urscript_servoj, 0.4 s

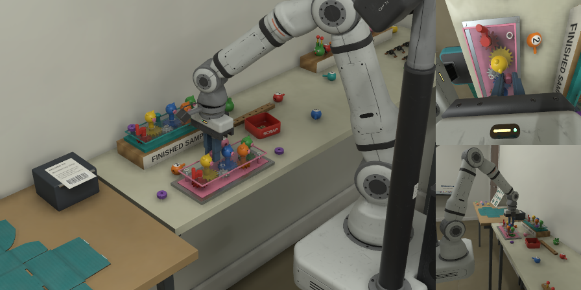R joints -21 13 118 2 48 -71, 467 179 56, 1 1 -100, 100 1 1, 17. Torso joints 341. Camera -601 1118 945, 64 -57 -52, -68 -73 -3
servoj([-0.3643, 0.2294, 2.0536, 0.0311, 0.8389, -1.2320])
rq_move(216)
set_torso([0.341])

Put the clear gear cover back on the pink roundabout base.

servoj([-0.3643, 0.2480, 2.0654, 0.0329, 0.8094, -1.2339])
rq_move(255)
